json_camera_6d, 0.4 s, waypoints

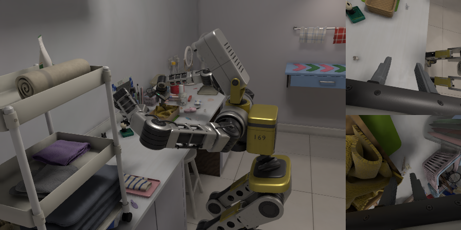R -86 -86 1995, -11 56 82, -77 -57 29, 28. L -132 30 1341, 31 47 82, 92 6 -38, 50. Base. Camera 1492, -6 -93 -37
{"right": {"position": [-0.086, -0.086, 1.995], "rotation": [-0.635, 0.595, -0.492, -0.765, -0.573, 0.295], "gripper": 0.028}, "left": {"position": [-0.132, 0.030, 1.341], "rotation": [0.234, -0.879, 0.416, 0.921, 0.063, -0.384], "gripper": 0.050}, "base": [0.000, 0.000, 0.000]}

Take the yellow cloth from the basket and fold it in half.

{"right": {"position": [-0.085, -0.083, 1.996], "rotation": [-0.642, 0.593, -0.486, -0.760, -0.576, 0.300], "gripper": 0.020}, "left": {"position": [-0.131, 0.030, 1.341], "rotation": [0.234, -0.879, 0.416, 0.921, 0.063, -0.384], "gripper": 0.050}, "base": [0.000, 0.000, 0.000]}
